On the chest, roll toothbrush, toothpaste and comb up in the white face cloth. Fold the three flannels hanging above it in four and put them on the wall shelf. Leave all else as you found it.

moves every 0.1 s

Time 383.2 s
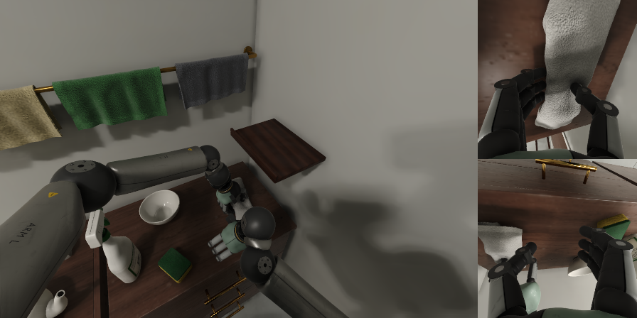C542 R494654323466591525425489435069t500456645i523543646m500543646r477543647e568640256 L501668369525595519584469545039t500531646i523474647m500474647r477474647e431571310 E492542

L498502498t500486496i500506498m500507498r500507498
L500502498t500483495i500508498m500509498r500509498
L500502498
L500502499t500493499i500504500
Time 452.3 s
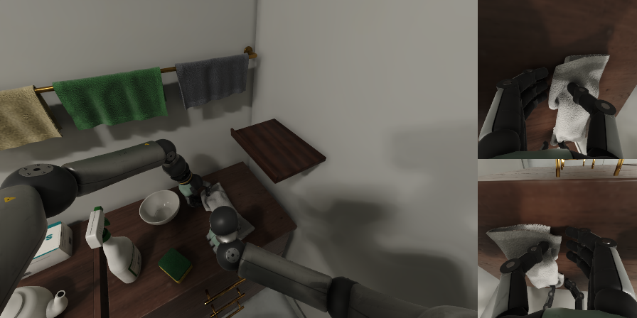C542 R491670333495596527415510448027t500477645i523521646m500521646r477521646e566634277 L465669378527595515583469546030t500525645i523477647m500477647r477477647e415570306 E492542

Rt500505500m500496500 Lt500495500i500505500m500506500r500505500
Rt500505500i500495500m500496500r500495500 Lt500495500i500505500m500506500r500506500
Rt500505500i500495500m500496500r500495500 Lt500495500i500505500m500506500r500506500
Rt500505500i500495500m500496500r500495500 Lt500495500i500505500m500506500r500506500
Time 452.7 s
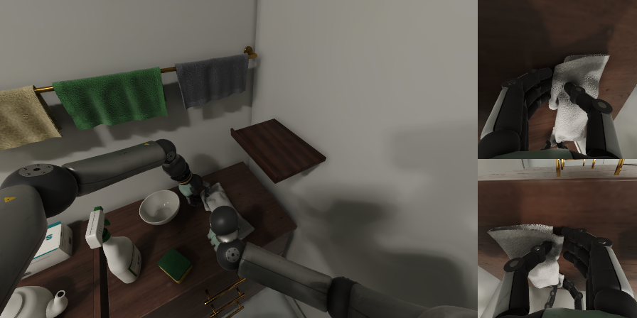C542 R491670333495596527415510448018t500482645i523516646m500517646r477516646e566634277 L465669378527595515583469546019t500520645i523482647m500483647r477483647e415570306 E492542

Rt500505500i500495500m500495500r500495500 Lt500495500i500506500m500506500r500506500
Rt500505500i500495500m500495500r500495500 Lt500495500i500506500m500506500r500506500
Rt500505500i500495500m500495500r500495500 Lt500495500i500506500m500506500r500506500
Rt500505500i500495500m500495500r500495500 Lt500495500i500506500m500507500r500506500
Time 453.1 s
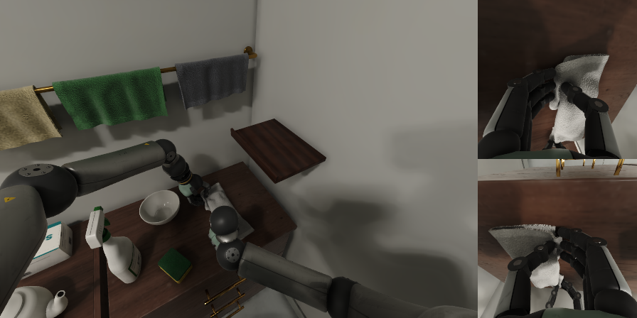C542 R491670333495596527415510448006t500487645i523510647m500511647r477510647e566634277 L465669378527595515583469546006t500515645i523490647m500490647r477490647e415570306 E492542

Rt500506500i500495500m500495500r500495500 Lt500494500i500506500m500507500r500506500
Rt500506500i500495500m500494500r500495500 Lt500494500i500506500m500508499r500506500
Rt500507499i500495500m500493499r500495500 Lt500498499i500506499m500508498r500506499
Rt500502499i500495500m500492499r500495500 Lt500494498i500502499m500507497r500502499
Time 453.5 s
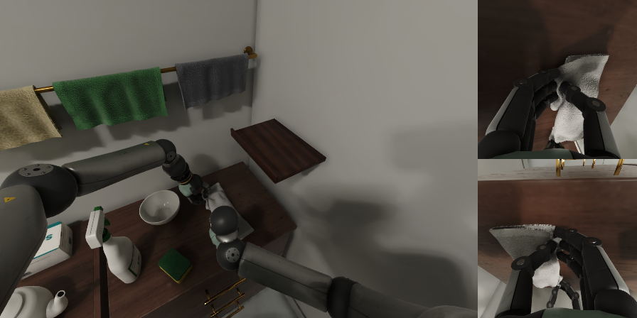C542 R491670333494596527415510448003t500490647i523504647m500510648r477504647e566634277 L465669378527595515583469546004t500514647i523496647m500493649r477497647e415570306 E492542

Rt500507497i500498499m500494498r500498499 Lt500489496i500503498m500509496r500503498
Rt500512495i500497498m500492496r500497498 Lt500486494i500504498m500511496r500504498
Rt500515494i500496498m500491496r500496498 Lt500485494i500504498m500511495r500505498
hold
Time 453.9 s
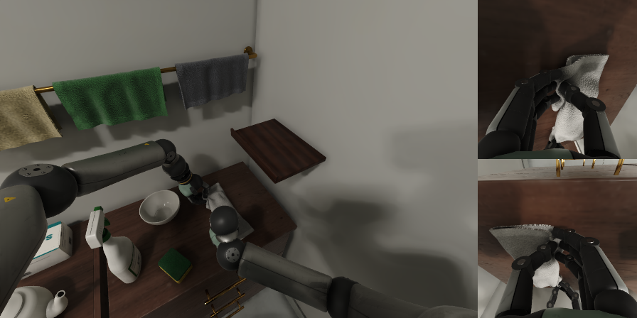C542 R491670333495596527415510448002t500490646i523501646m500510648r477501646e566633277 L465669378527595515583469546003t500513646i523499646m500492649r477499646e415570306 E492542

hold
Rt500513494
hold
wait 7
R500497499 L500497499
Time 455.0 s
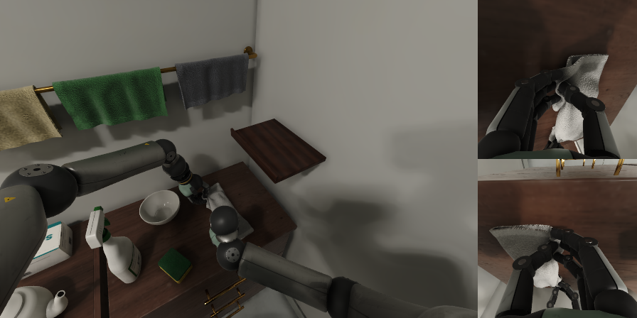C542 R491670333494596527415510448002t500492646i523499645m500511648r477498645e566634277 L465669378527595515583469546002t500512646i523500645m500492649r477501645e415570306 E492542

R500494499 L501494499500500501500
R501491499501500501500 L501490500500500502500
R501489499501500502500 L501488500499500502500
R501487499 L501487499499500502500
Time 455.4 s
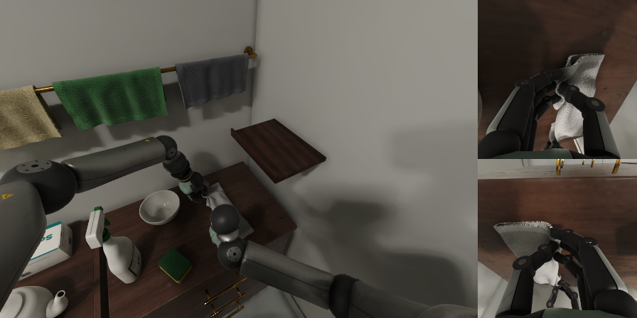C542 R491666333493596528415509448001t500492646i523498645m500511648r477498645e567633279 L465666379525596514584471546002t500512646i523500645m500491649r477501645e416567307 E492542

R500486500500500502500 L501487499499500502500
R500487500 L502487500499500502500
R500488499501500501500 L501488499499500502500
R501490499501500501500 L501490499499500502500
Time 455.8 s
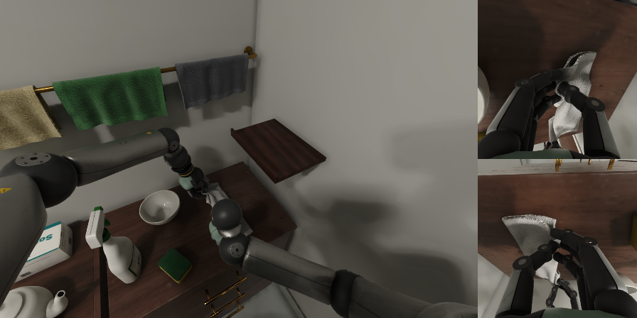C542 R491661333491596528415508448001t500492646i523498645m500511648r477498645e568632281 L466661379522597513585474546002t500512646i523500645m500491649r477501645e417564308 E492542

R501493499 L501493499
L501496499
Rm500488496
hold
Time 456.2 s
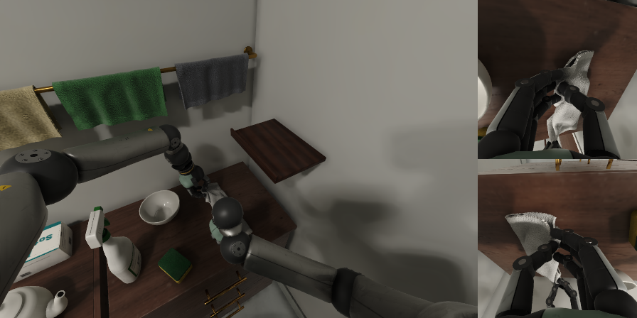C542 R491659333491595528415507448001t500492646i523498645m500511648r477498645e568631281 L466659379521597512585476546002t500511646i523500645m500491649r477501645e418563308 E492542

R500499499
hold
hold
hold
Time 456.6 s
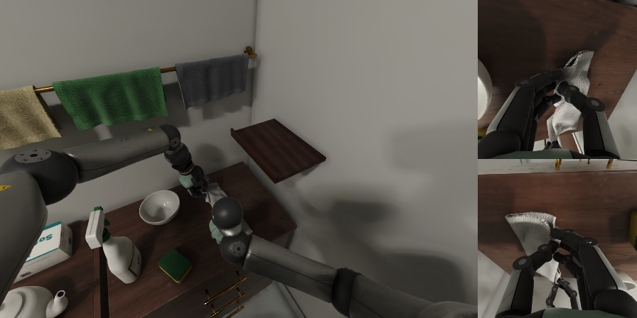C542 R491659333491595528415507448001t500492646i523498645m500512649r477498645e568631281 L466659379521597512585476546002t500511646i523500645m500491649r477501645e418563308 E492542

hold
hold
hold
hold
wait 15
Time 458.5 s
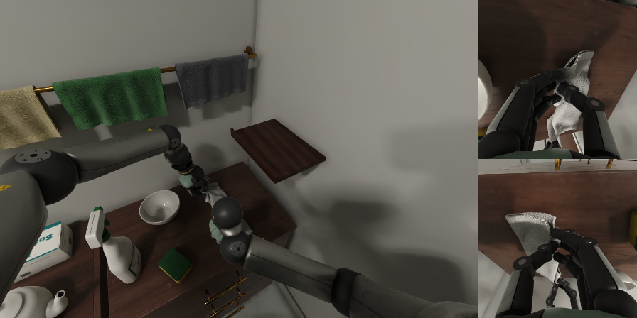C542 R491659333491595528415507448001t500492646i523498645m500512649r477498645e568631281 L466659379521597512585476546002t500511646i523500645m500491649r477501645e418563308 E492542

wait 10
L501499499t500491495i500498500m500509496r500498500
L502500499499500501500t500503498i500487502m500497498r500486502
L503502499499500502500t500515499i500479502m500486498r500477502
L504502500499500502500t500518500i500476501m500482498r500475501
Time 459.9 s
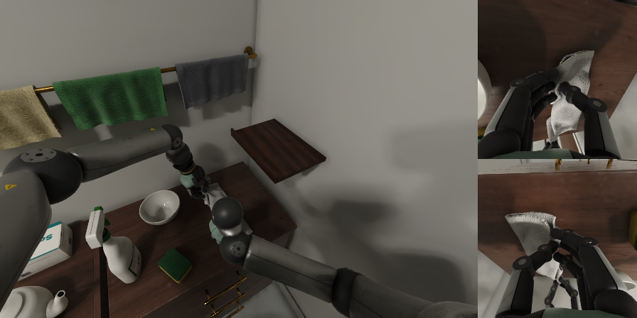C542 R491659333491595528415507448001t500492646i523498645m500512649r477498645e568631281 L466660379520597511585477547006t500513645i523493646m500489648r477494646e420563309 E492542

L503502500t500516500i500482500m500484499r500482500
L502501499500500501500t500509500i500490500
Lt500504500m500496500
Lt500501500m500499500
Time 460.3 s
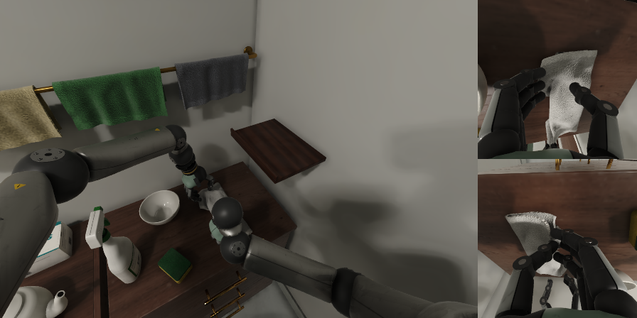C542 R491659333491595528415507448001t500492646i523498645m500512649r477498645e568631281 L467661379518598510586479547040t500530645i523473647m500472647r477473647e422563309 E492542

hold
hold
hold
hold
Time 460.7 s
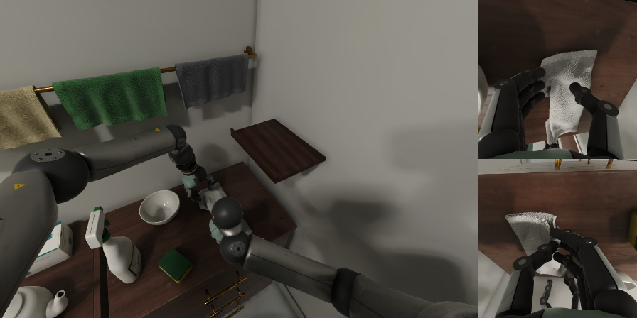C542 R491659333491595528415507448001t500492646i523498645m500512649r477498645e568631281 L467661379518598510586479547040t500530645i523473647m500472647r477472647e422563309 E492542

hold
hold
L500497498
L500495497
L500492495
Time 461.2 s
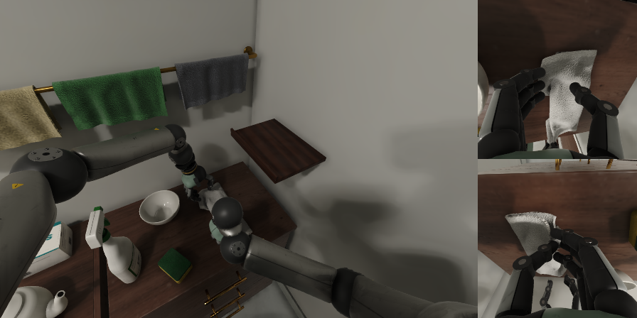C542 R491659333491595528415507448001t500492646i523498645m500512649r477498645e568631281 L467660379518598510586479547040t500530645i523473647m500472647r477472647e421563309 E492542

L499489494
L498488494
L498490494
L499492495
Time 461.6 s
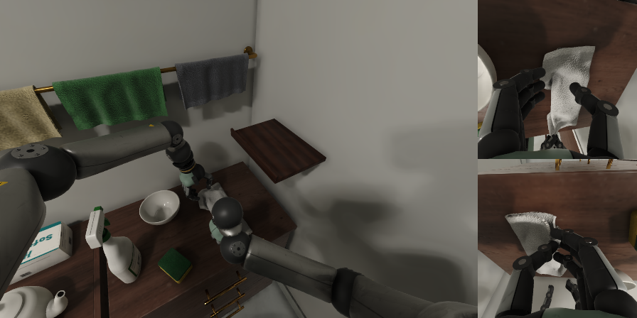C542 R491659333491595528415507448001t500492646i523498645m500512649r477498645e568631281 L467656377518598510586479547040t500530645i523473647m500472647r477472647e418560308 E492542

L500494497
L500496498
hold
hold
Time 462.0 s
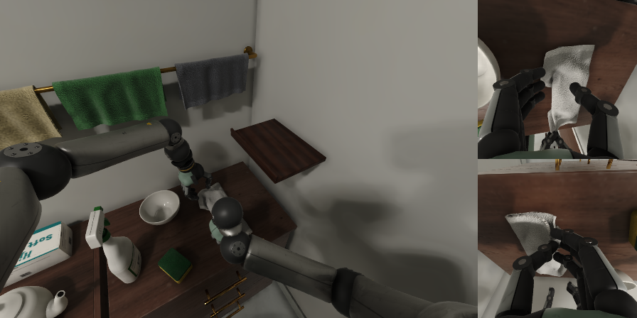C542 R491659333491595528415507448001t500492646i523498645m500512649r477498645e568631281 L466654376518598510586479547040t500530645i523473647m500472647r477472647e417559308 E492542

hold
hold
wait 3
L499501498t500496500i500503500m500503500r500504500
L497504498500500501500t500493500i500507500m500507500r500507500
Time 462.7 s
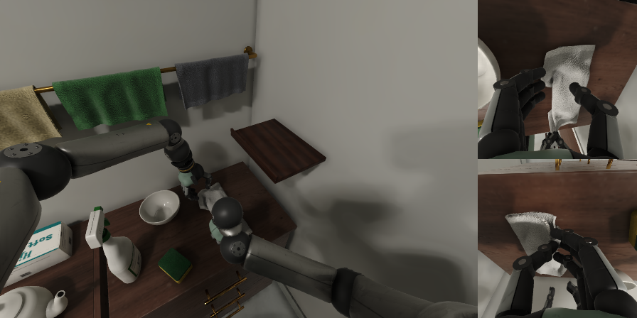C542 R491659333491595528415507448001t500492646i523498645m500512649r477498645e568631281 L466655376518598510586479547037t500528645i523474647m500473646r477474647e417559308 E492542

L495507497t500490500i500510500m500510500r500510500
L494510497t500499500i500501500m500501500r500501500
L494511497499500501500t500495498i500502499m500502499r500502499
L495512497t500498500i500502500m500501500r500502500
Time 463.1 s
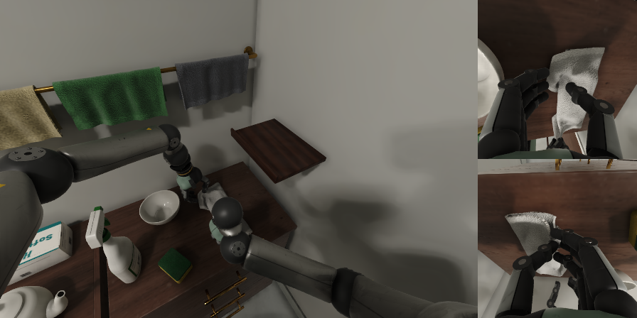C542 R491659333491595528415507448001t500492646i523498645m500512649r477498645e568631281 L463659375517598509586481547025t500522644i523479646m500479646r477479646e417561308 E492542

L497513497t500495500i500505500m500504500r500505500
L498513498
L499512498t500497500i500503500m500504500r500504500
L500513498t500497499m500502500r500502500
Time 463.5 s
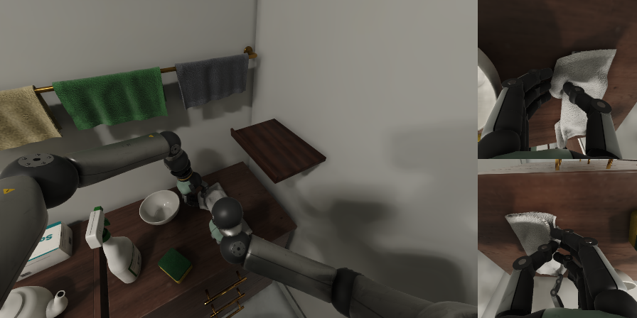C542 R491659333491595528415507448001t500492646i523498645m500512649r477498645e568631281 L462666375517598509586481547018t500518645i523484646m500483646r477484647e417565308 E492542

L500513499t500499500
L500512499
L500509499t500496499i500502499m500502499r500502499
L500506499t500501500i500500501m500499500r500501500
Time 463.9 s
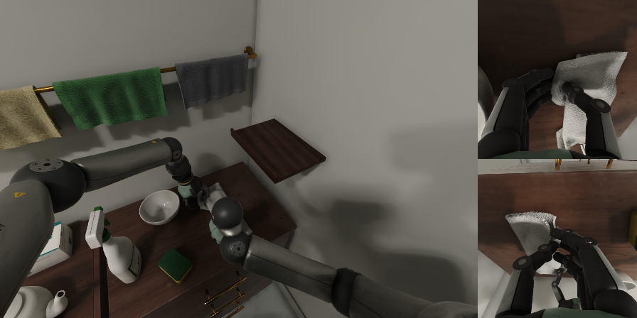C542 R491659333491595528415507448001t500492646i523498645m500512649r477498645e568631281 L462671375517598509586481547015t500516644i523485646m500484646r477485646e419568308 E492542

L500502499t500497499i500502500m500501500r500502500
Lt500494498i500503499m500503499r500503499
Lt500492497i500504498m500504499r500504499
Lt500495498i500503499
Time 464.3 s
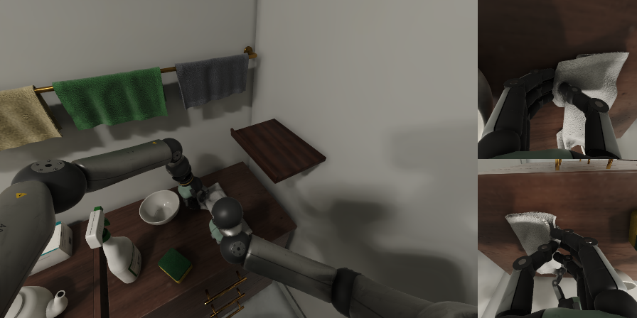C542 R491659333491595528415507448001t500492646i523498645m500512649r477498645e568631281 L462671375517598509586481547007t500511642i523487645m500486645r477488645e419568308 E492542

Lt500499500i500501500m500501500r500501500
Lt500501501
hold
Lt500497500i500502500m500502500r500501500
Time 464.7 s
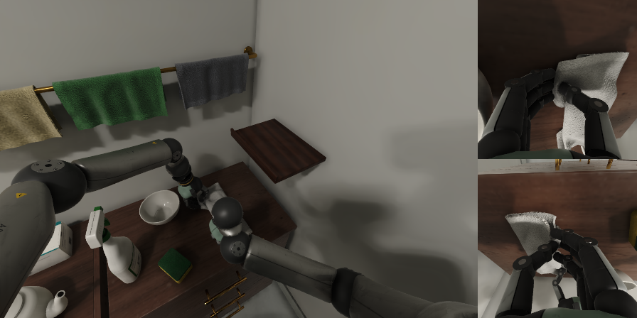C542 R491659333491595528415507448001t500492646i523498645m500512649r477498645e568631281 L462671375517598509586481547007t500512643i523488645m500487645r477489645e419568308 E492542

Lt500495498i500503499m500503499r500502499
Lr500503499
Lt500496498i500502499m500503499
Lm500503500r500502500
Li500501500
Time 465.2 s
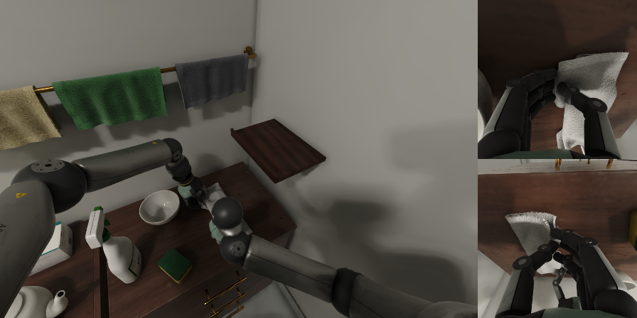C542 R491659333491595528415507448001t500492646i523498645m500512649r477498645e568631281 L462671375517598509586481547003t500509642i523491645m500488646r477492645e419568308 E492542

Lt500497499
hold
Lt500496499i500501500m500503499r500501500
hold
Li500501500m500504499
Li500501500r500501500
Lt500496499
L501497499i500501500r500501500
L501495499m500505499
L502491499t500496498i500501500r500502499
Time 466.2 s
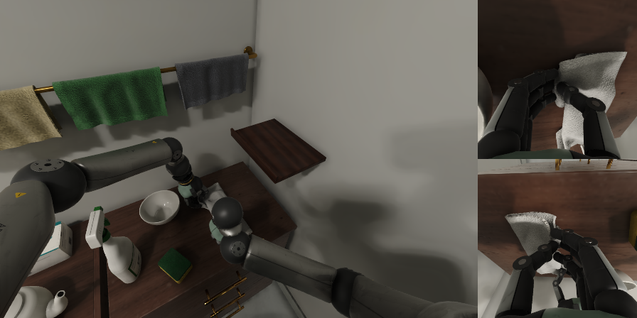C542 R491659333491595528415507448001t500492646i523498645m500512649r477498645e568631281 L462670375517598509586481547003t500508643i523492645m500488646r477493645e419568308 E492542

L502489500t500495498i500502500
L502487500r500502500
L503487500
L503487500m500506498
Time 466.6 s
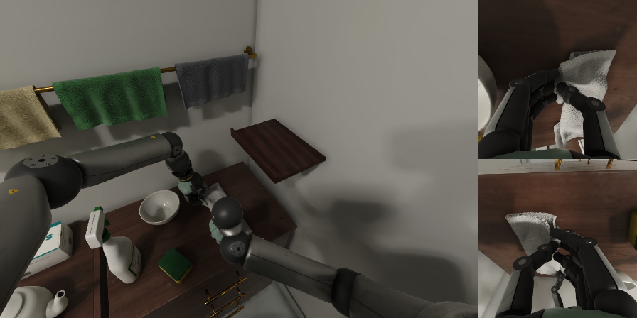C542 R491659333491595528415507448001t500492646i523498645m500512649r477498645e568631281 L463665375517598509586481547002t500508643i523494645m500488647r477494645e419565308 E492542

L504488500
L504488501t500495498
L504489501i500501500
L503491501
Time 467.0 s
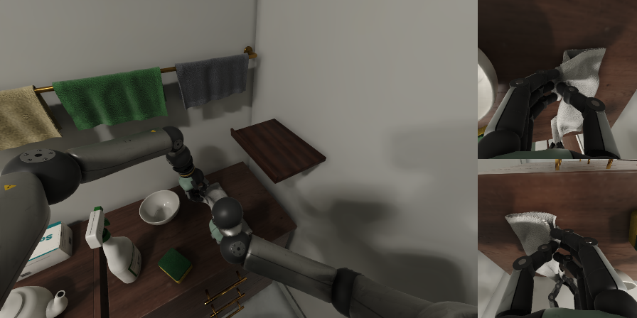C542 R491659333491595528415507448001t500492646i523498645m500512649r477498645e568631281 L465661376517598509586481547002t500508643i523494645m500488647r477495645e419563309 E492542

L502493500r500501500
L501496499
Lm500507498
Lt500494498
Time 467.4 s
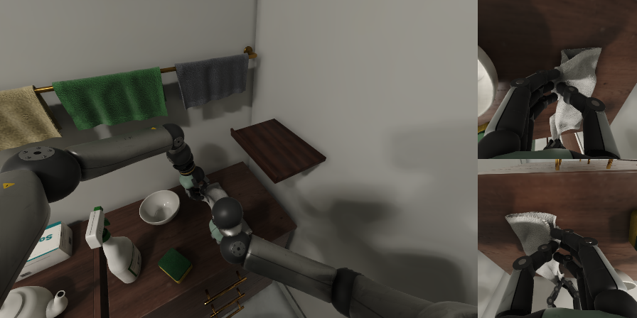C542 R491659333491595528415507448001t500492646i523498645m500512649r477498645e568631281 L465659377517598509586481547002t500508643i523495645m500488647r477495645e419562309 E492542

hold
hold
Li500501500r500501500
hold
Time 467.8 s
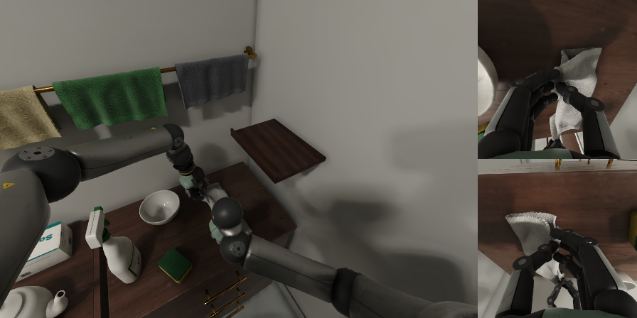C542 R491659333491595528415507448001t500492646i523498645m500512649r477498645e568631281 L465659376517598509586481547002t500507643i523495645m500488647r477495645e419562309 E492542

hold
Lr500501499
Lt500494497
Li500501500m500508498
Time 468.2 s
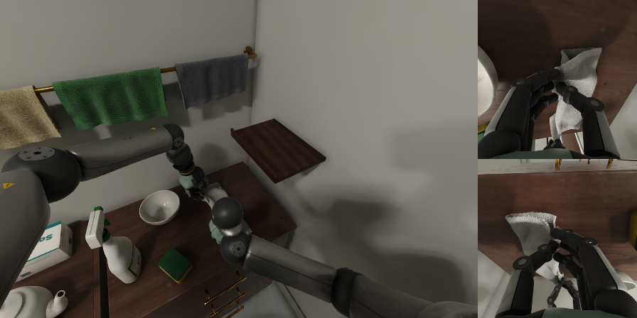C542 R491659333491595528415507448001t500492646i523498645m500512649r477498645e568631281 L465659376517598509586481547002t500507643i523495645m500488647r477496645e419562309 E492542

hold
hold
hold
hold
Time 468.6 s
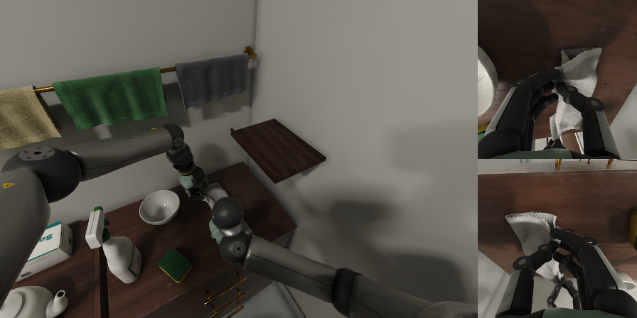C542 R491659333491595528415507448001t500492646i523498645m500512649r477498645e568631281 L465659376517598509586481547002t500507643i523496645m500488647r477496644e419562309 E492542

hold
hold
hold
hold
